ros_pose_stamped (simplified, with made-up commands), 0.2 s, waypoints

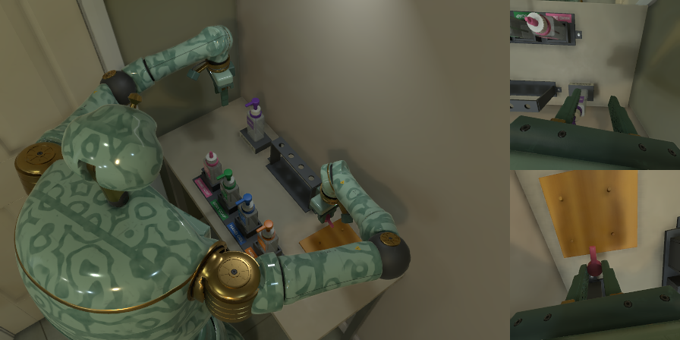R 475 -271 896, 1 0 -100, -92 40 -1, 23. L 595 172 1052, 0 -1 -100, 57 82 0, 48. Base. Camera -161 -427 2025, 48 31 -82, 53 -85 -1
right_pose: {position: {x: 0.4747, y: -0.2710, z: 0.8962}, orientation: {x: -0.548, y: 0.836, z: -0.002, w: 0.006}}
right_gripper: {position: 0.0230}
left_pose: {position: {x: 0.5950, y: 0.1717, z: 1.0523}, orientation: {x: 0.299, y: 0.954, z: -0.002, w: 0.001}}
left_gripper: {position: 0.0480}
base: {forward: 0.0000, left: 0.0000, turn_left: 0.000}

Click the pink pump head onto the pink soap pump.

right_pose: {position: {x: 0.4712, y: -0.2320, z: 0.9347}, orientation: {x: -0.463, y: 0.886, z: 0.001, w: 0.003}}
right_gripper: {position: 0.0111}
left_pose: {position: {x: 0.5952, y: 0.1720, z: 1.0521}, orientation: {x: 0.299, y: 0.954, z: -0.003, w: 0.001}}
base: {forward: 0.0000, left: 0.0001, turn_left: 0.000}
